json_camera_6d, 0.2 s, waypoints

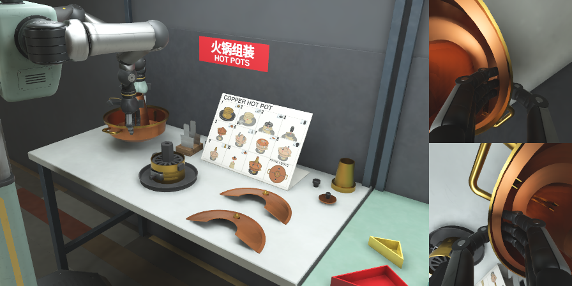R -351 -58 1665, -1 91 42, -1 -42 91, 5, tips 0 -15 144, 23 10 146, 0 8 146, -23 10 146. L -356 -162 1906, 1 92 39, -2 -39 92, 5, tips 0 14 144, 23 -10 146, 0 -9 146, -23 -11 146. Base. Camera 748, 1 -92 -40
{"right": {"position": [-0.351, -0.058, 1.665], "rotation": [-1.000, -0.003, -0.013, -0.011, -0.424, 0.906], "gripper": 0.005, "thumb": [0.000, -0.015, 0.144], "index": [0.023, 0.010, 0.146], "middle": [0.000, 0.008, 0.146], "ring": [-0.023, 0.010, 0.146]}, "left": {"position": [-0.356, -0.162, 1.906], "rotation": [-1.000, 0.012, -0.013, -0.017, -0.390, 0.920], "gripper": 0.005, "thumb": [0.000, 0.014, 0.144], "index": [0.023, -0.010, 0.146], "middle": [0.000, -0.009, 0.146], "ring": [-0.023, -0.011, 0.146]}, "base": [0.000, 0.000, 0.000]}

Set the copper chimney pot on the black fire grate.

{"right": {"position": [-0.315, -0.070, 1.627], "rotation": [-0.989, 0.049, -0.142, -0.150, -0.402, 0.903], "gripper": 0.000, "thumb": [0.000, 0.008, 0.132], "index": [0.023, -0.004, 0.140], "middle": [0.000, -0.004, 0.140], "ring": [-0.023, -0.004, 0.140]}, "left": {"position": [-0.357, -0.170, 1.865], "rotation": [-0.988, 0.067, -0.141, -0.156, -0.397, 0.905], "gripper": 0.000, "thumb": [0.000, -0.009, 0.132], "index": [0.023, 0.004, 0.140], "middle": [0.000, 0.004, 0.139], "ring": [-0.023, 0.002, 0.140]}, "base": [0.000, 0.000, 0.000]}
